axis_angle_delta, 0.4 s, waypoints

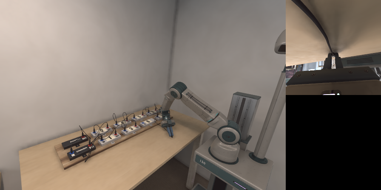R 84 -375 15, 32 69 -65, -91 42 0, 11. Base. Camera 912 184 646, -63 -71 -30, -76 65 4

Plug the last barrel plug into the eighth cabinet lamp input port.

position: 1.2 -3.0 4.8; rotation: -0.91 0.39 0.17 17.2; gripper: 0.0
base: 0.0 0.0 0.0
